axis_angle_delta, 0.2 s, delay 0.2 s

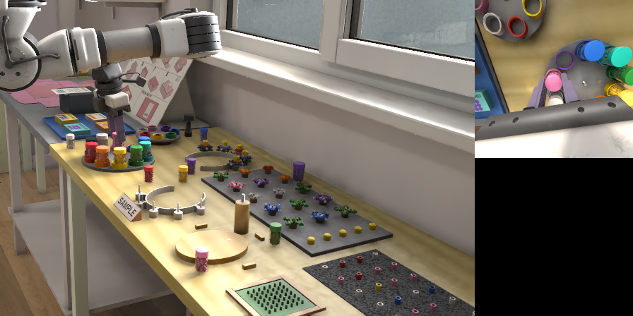R 485 343 48, 16 5 -99, 30 -95 0, 29. Base. Camera 256 -1178 488, 33 89 -31, 94 -33 5

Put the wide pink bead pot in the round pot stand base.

position: 0.0 0.0 -0.2; gripper: 4.2
base: 0.0 0.0 0.0
